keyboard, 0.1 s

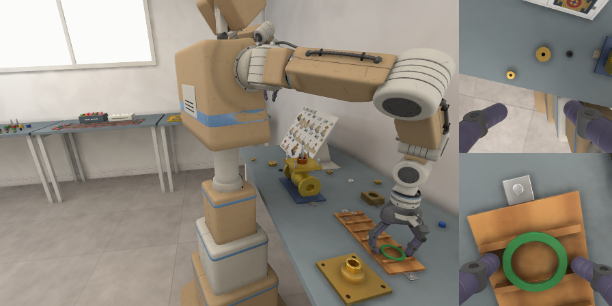R 418 480 501, 0 100 0, -99 0 15, 63, tips 0 -40 146, 0 40 147. L 198 143 1196, 0 100 0, 38 0 -92, 50, tips 0 33 146, 0 -33 147. Base. Camera 504, -2 34 94, 100 5 0

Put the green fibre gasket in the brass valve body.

R> x25 thumb 0 -1 0 L> x1
